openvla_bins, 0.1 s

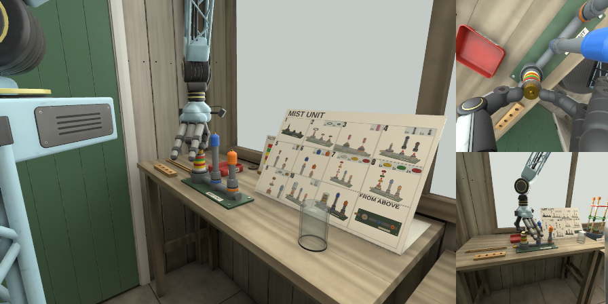R -105 -2 867, 1 97 23, -29 22 -93, 26, tips 0 -27 158, 30 121 161, 0 22 160, -30 121 160. Camera 312, -1 -97 -23

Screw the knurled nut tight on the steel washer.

127 128 128 129 166 137 14 128 128 128 128 125 129 128 128 128 128 125 130
